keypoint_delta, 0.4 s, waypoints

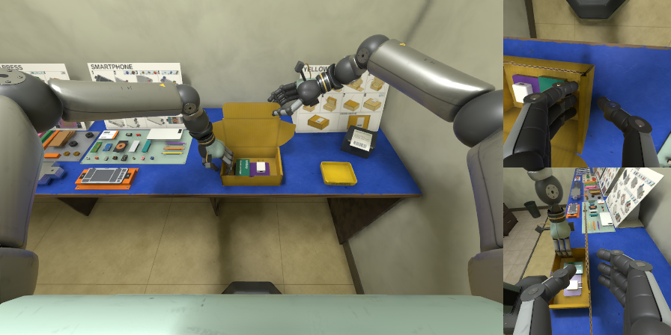R 84 377 552, -85 53 0, -1 -1 100, 32, tips 0 -26 144, 23 24 147, 0 24 146, -23 24 146. L -118 578 449, 20 98 0, -98 20 0, 31, tips 0 25 145, 23 -22 147, 0 -23 146, -23 -23 146. Base. Head 0 52. Camera 641, 0 79 61, 100 0 0

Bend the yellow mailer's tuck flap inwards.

R500500500500500514500500486t500506500i500492500m500492500r500492500 L500500500514497500487503500t500492500i500509500m500507500r500507500 B500500500
